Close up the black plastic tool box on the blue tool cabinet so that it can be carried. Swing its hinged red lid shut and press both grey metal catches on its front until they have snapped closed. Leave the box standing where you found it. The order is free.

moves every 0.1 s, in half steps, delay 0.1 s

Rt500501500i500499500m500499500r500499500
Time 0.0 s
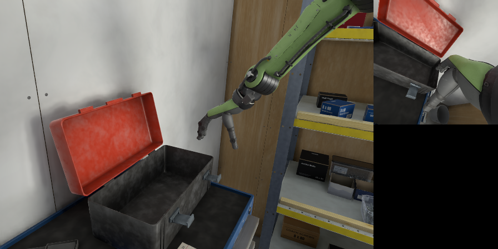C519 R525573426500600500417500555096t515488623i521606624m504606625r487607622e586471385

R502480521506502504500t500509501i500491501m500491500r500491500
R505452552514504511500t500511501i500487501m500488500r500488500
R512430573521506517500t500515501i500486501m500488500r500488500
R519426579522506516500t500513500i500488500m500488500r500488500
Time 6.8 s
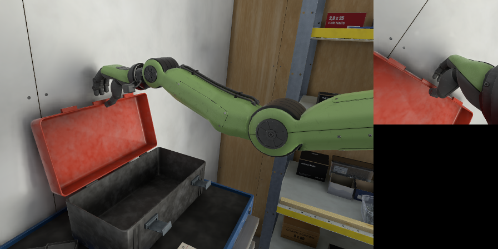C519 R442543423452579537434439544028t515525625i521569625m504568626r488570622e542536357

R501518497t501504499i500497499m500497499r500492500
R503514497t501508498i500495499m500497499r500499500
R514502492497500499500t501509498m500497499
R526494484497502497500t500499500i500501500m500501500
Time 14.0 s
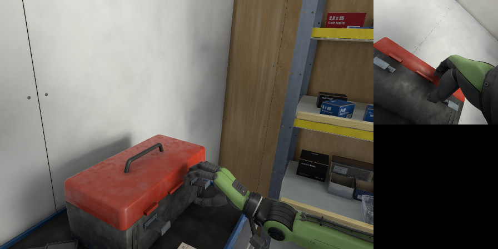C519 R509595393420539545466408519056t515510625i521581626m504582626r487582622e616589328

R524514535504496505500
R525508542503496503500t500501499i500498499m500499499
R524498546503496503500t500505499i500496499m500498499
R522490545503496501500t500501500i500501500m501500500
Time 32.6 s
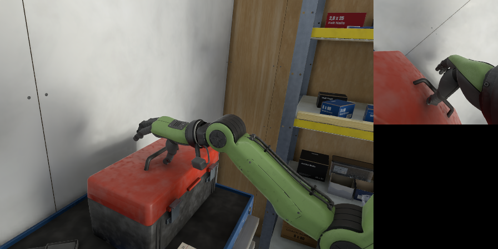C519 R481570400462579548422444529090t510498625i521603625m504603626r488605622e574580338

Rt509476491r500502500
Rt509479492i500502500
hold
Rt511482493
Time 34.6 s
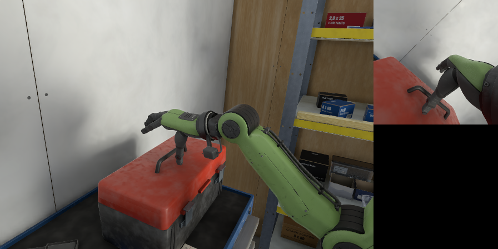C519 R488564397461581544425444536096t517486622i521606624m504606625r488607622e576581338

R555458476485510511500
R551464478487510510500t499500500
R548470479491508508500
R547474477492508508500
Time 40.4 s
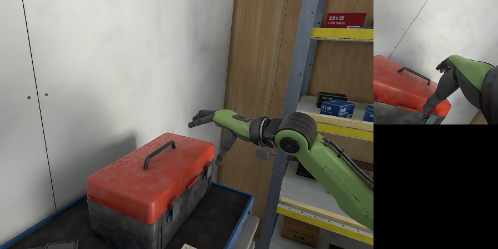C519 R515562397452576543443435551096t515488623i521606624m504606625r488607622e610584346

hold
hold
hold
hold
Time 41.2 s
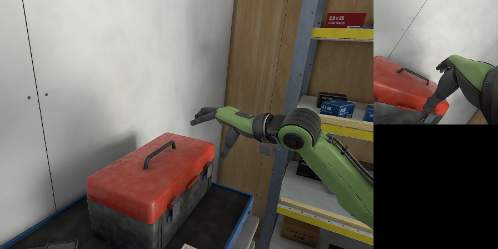C519 R515561397453577543443436552096t515488623i521606624m504606625r488607622e609583347

hold
hold
hold
hold
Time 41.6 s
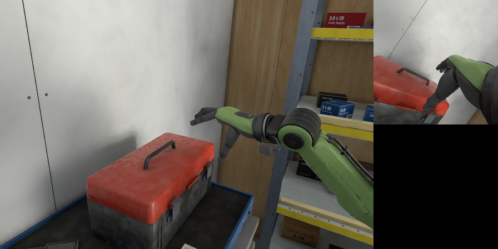C519 R515561397453577543443436552096t515488623i521606624m504606625r488607622e609583347

done
